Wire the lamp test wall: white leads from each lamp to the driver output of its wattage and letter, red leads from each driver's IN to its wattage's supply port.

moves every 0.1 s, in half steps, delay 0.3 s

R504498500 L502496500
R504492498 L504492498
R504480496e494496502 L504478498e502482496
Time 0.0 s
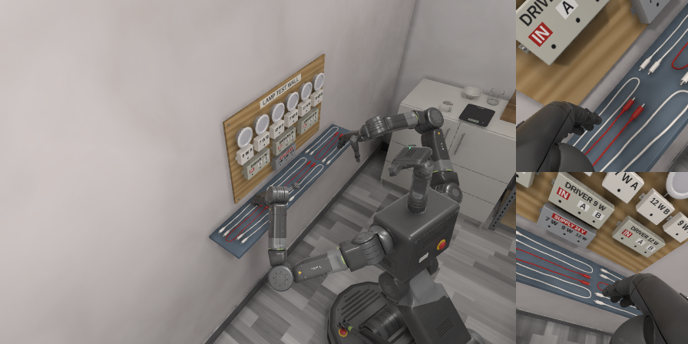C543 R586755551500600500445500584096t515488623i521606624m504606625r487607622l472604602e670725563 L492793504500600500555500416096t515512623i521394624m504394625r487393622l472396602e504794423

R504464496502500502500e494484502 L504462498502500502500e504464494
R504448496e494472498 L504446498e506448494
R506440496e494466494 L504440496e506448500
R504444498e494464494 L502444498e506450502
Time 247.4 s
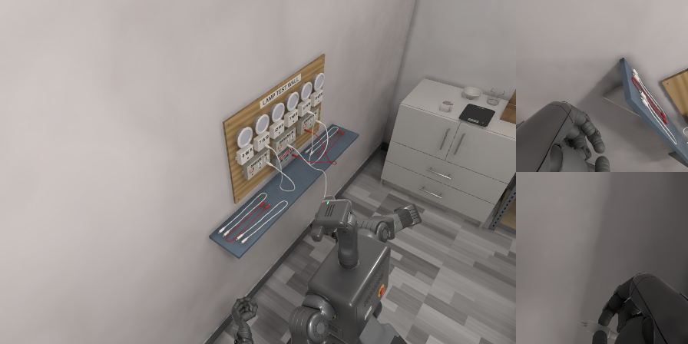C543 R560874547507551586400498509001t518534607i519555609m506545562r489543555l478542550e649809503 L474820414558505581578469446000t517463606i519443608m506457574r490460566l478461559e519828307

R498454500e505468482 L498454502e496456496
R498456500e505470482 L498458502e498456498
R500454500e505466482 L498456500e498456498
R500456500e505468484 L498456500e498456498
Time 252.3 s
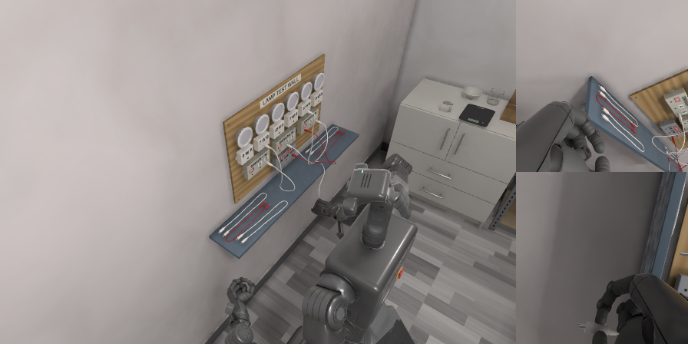C543 R559837545510555583401497514001t518534607i523555609m506545562r489543555l478542551e630754522 L474784414558506581578468447000t517463606i519443608m506457574r490460566l478461559e518792306

R445440439465546524500e445512512
R448438444467546525500t502510495i500490493e445510512
R452434450467546525500t502512494i501488492
R458432458467546525500t502514492i500486490
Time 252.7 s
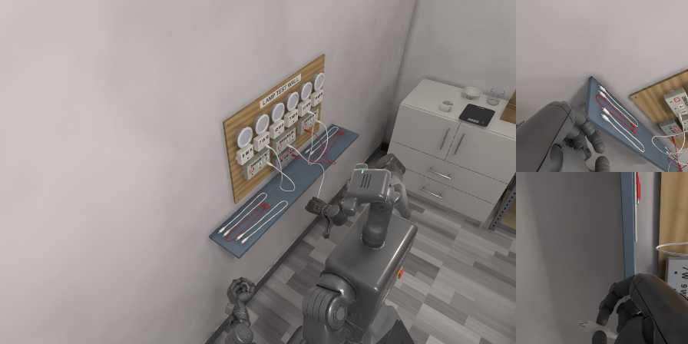C543 R550827534521572566410488541001t518534607i521555609m506545562r489543555l478542551e623755524 L474784414558506581578468447000t517463606i519443608m506457574r490460566l478461559e518792306

R463426468465546524500t503517490i499484488e459484512
R469422475465546524500t503519489i502483487e466478510
R473416483465546524500t503521487i503482486e477474511
R478414489467546525500t503519488i503484488e486476507
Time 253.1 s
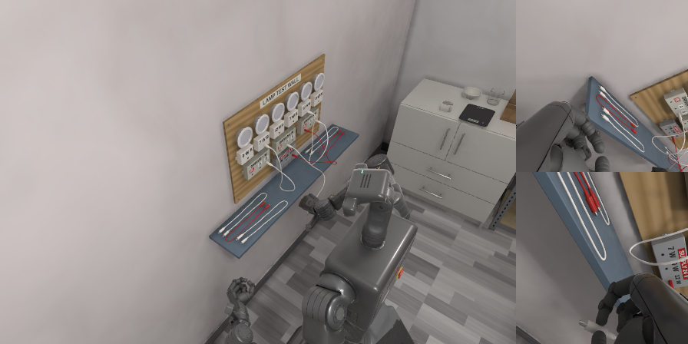C543 R541816522523589540429487569001t519534607i521554608m506545562r489543555l478542551e613757526 L474784414558505581578468447000t517463606i519443608m506457574r490460566l478461559e518792306

R482412495467546525500t503521487i504482487e494474508
R482408497465546524500t503522486i504481486e492472506
R482406497465546524500t503520487i504483487e496468508
R482408497465544524500t503516490i503486490e498454508
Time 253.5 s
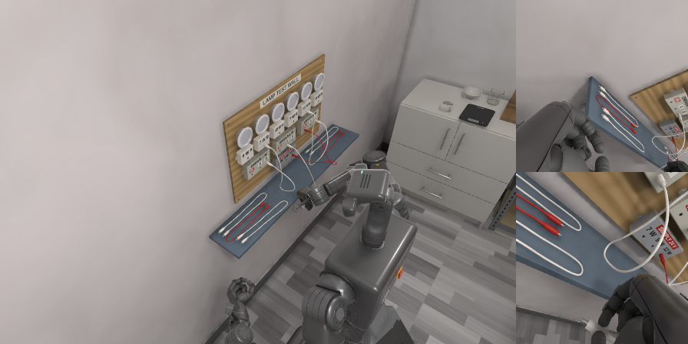C543 R536801517515598512456496589001t519534608i519554608m506545562r489543555l478542551e608752528 L474784414558505581578468447000t517463606i519443608m506457574r490460566l478461559e518792306

R484408497465544524500t502513492i502489492l500500499e504442508
R484408497465546524500t502512493i502490494e506436506
R484408495465546524500t501514492i502488492e502444502
R480410497467546525500t501512494i500489493e500460502
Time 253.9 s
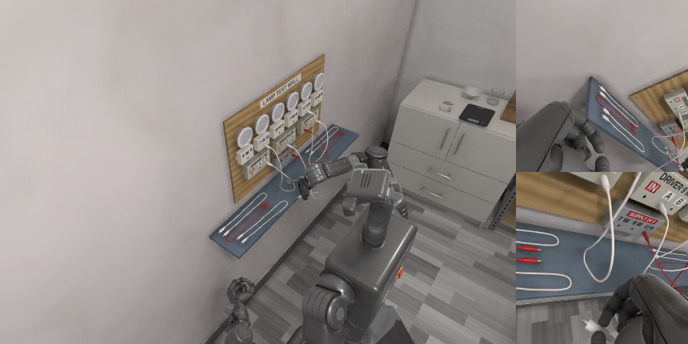C543 R532783515498599487484512598001t519533608i519554608m506545562r489543555l478542551e607746529 L474784414558505581578468447000t517463606i519443608m506457574r490460566l478461559e518792306

R472416497465544524500t501511494i500490493l501500501e494472502
R464424498465544524500
R450432500465544524500
R438440501467546525500
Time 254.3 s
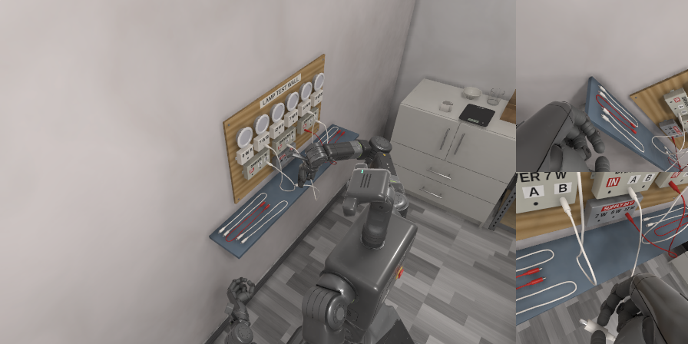C543 R528767514478593471507531595001t519534607i520554609m506545562r489543555l478542550e608735530 L474784414558505581578468447000t517463606i519443608m506457574r490460566l478461559e518792306

R424450501467546527500i501491494
R412458502467546527500t501513493i501489493
R405470510465546526500t501515492i501487491
R401476520467544525500t502517490i501485489
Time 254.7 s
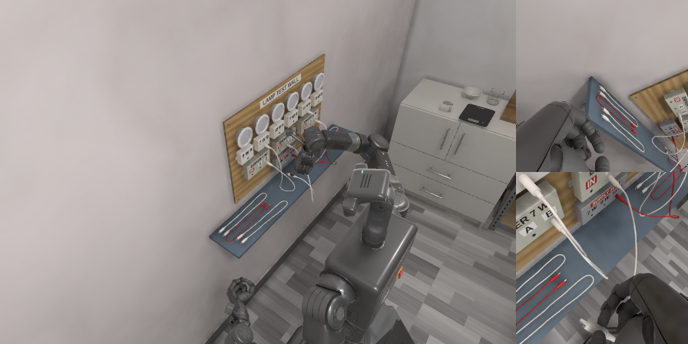C543 R518751513450577461528557577001t519534607i520554608m506545562r489543555l478542551e603732531 L474784414558506581578468447000t517463606i519443608m506457574r490460566l478461559e518792306

R394488539477530517500t502519488i502483487
R389496555488516509500t503521486i504482486
R405504560t502522486
R432508551i504481486
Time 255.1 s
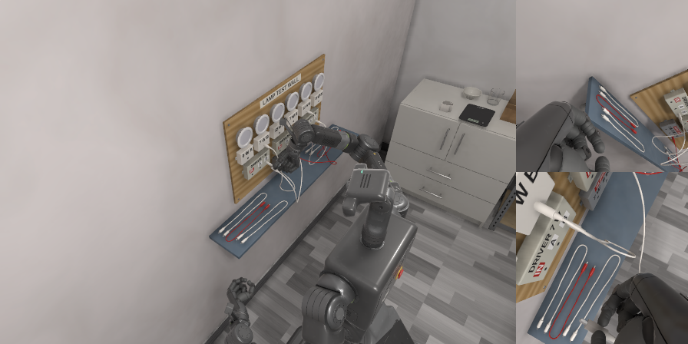C543 R500744515427558464537578551001t519533607i519554608m506545562r489543555l478542551e592733530 L474784414558506581578468447000t517463606i519443608m506457574r490460566l478461559e518792306

R465506532 L500498500
hold
hold
R504498500502500502500t502519488i503485489
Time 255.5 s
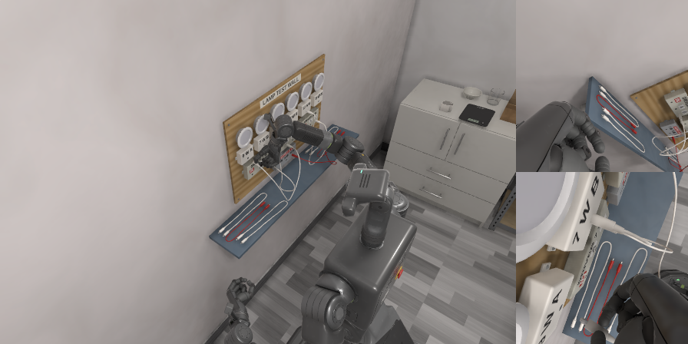C543 R481744525422553466537582543001t519533608i519554608m506545562r489543555l478542551e578732528 L474784414558505581578468447000t517463606i519443608m506457574r490460566l478461559e518792306

Rt501514492i502489493m500500499l500500499
Rt501511493i502491494
Rm500500501
Rm500500501l500500501
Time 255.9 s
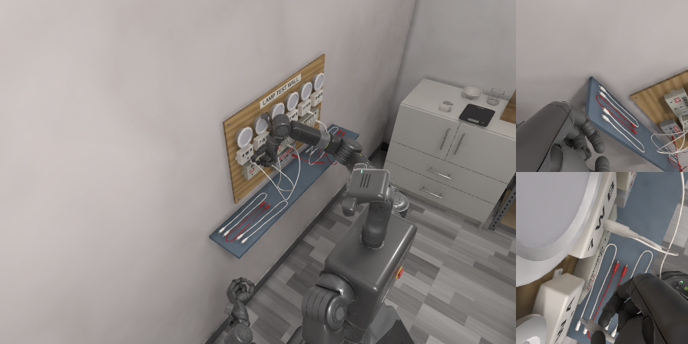C543 R479744526422553467537582544001t519533608i519554608m506545562r489543555l478542551e577732527 L474784414558505581578468447000t517463606i519443608m506457574r490460566l478461559e518792306

hold
hold
hold
hold
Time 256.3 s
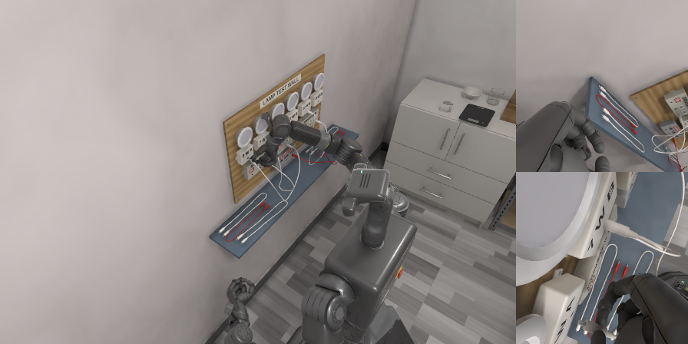C543 R479744526422553467536582544001t519534607i522555609m506545562r489543555l478542550e577733527 L474784414558505581578468447000t517463606i519443608m506457574r490460566l478461559e518792306

hold
hold
hold
hold
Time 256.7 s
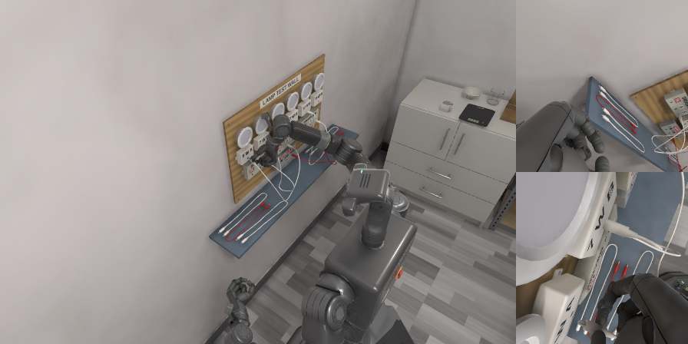C543 R479744526422553467536582544001t519534607i522555609m506545562r489543555l477542551e577733527 L474784414558505581578468447000t517463606i519443608m506457574r490460566l478461559e518792306

hold
Rt501511494i498490493l501500500
R500498500500502498500
R498500502498506498500
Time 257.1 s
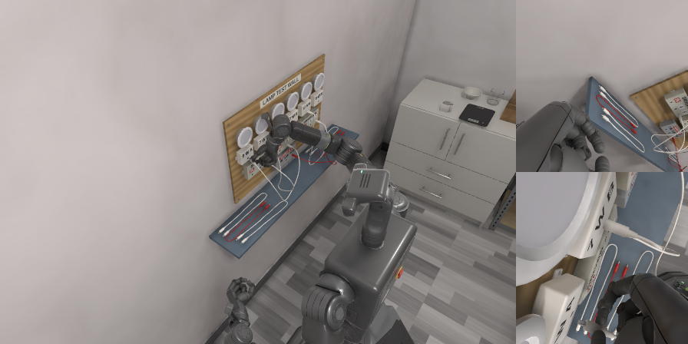C543 R479744526422553467536582544001t519534607i522555609m506545562r489543555l477542551e577733527 L474784414558505581578468447000t517463606i519443608m506457574r490460566l478461559e518792306

R496500504496508496500
R496502504496510494500t502511494i497489493e494486498
R498500504496510494500
hold
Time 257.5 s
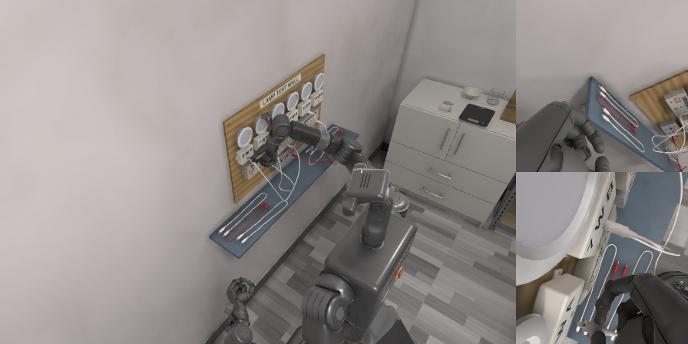C543 R479744526422553468538582544001t519533607i524555609m506545562r489543555l478542551e577732527 L474784414558505581578468447000t517463606i519443608m506457574r490460566l478461559e518792306

Ri501491495
R500500500
hold
hold
